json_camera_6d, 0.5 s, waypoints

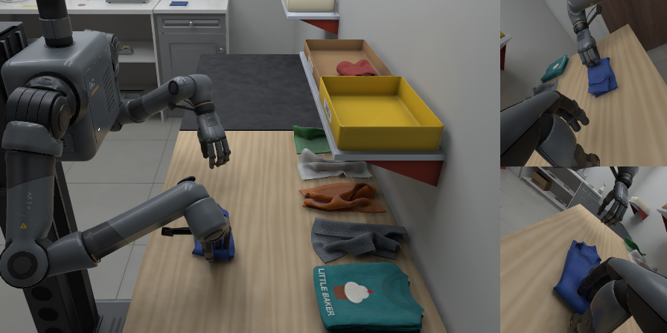R -94 210 1132, 1 82 57, 10 -57 82, 29, tips 17 25 123, 26 70 124, 6 70 124, -15 69 121. L -122 -24 1386, 0 86 51, -50 -45 74, 46, tips 17 -15 124, 26 -78 125, 6 -78 125, -15 -79 121. Base. Camera 782, 0 -86 -51
{"right": {"position": [-0.094, 0.210, 1.132], "rotation": [-0.995, -0.046, 0.088, 0.099, -0.570, 0.816], "gripper": 0.029, "thumb": [0.017, 0.025, 0.123], "index": [0.026, 0.070, 0.124], "middle": [0.006, 0.070, 0.124], "ring": [-0.015, 0.069, 0.121]}, "left": {"position": [-0.122, -0.024, 1.386], "rotation": [-0.867, 0.252, -0.429, -0.498, -0.446, 0.744], "gripper": 0.046, "thumb": [0.017, -0.015, 0.124], "index": [0.026, -0.078, 0.125], "middle": [0.006, -0.078, 0.125], "ring": [-0.015, -0.079, 0.121]}, "base": [0.000, 0.000, 0.000]}

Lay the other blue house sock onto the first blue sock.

{"right": {"position": [-0.094, 0.210, 1.138], "rotation": [-0.995, -0.047, 0.088, 0.099, -0.566, 0.819], "gripper": 0.019, "thumb": [0.017, 0.029, 0.124], "index": [0.025, 0.064, 0.124], "middle": [0.006, 0.064, 0.125], "ring": [-0.014, 0.065, 0.121]}, "left": {"position": [-0.122, -0.024, 1.386], "rotation": [-0.867, 0.252, -0.429, -0.498, -0.446, 0.744], "gripper": 0.046, "thumb": [0.017, -0.016, 0.124], "index": [0.026, -0.078, 0.125], "middle": [0.006, -0.077, 0.125], "ring": [-0.015, -0.078, 0.121]}, "base": [0.000, 0.000, 0.000]}
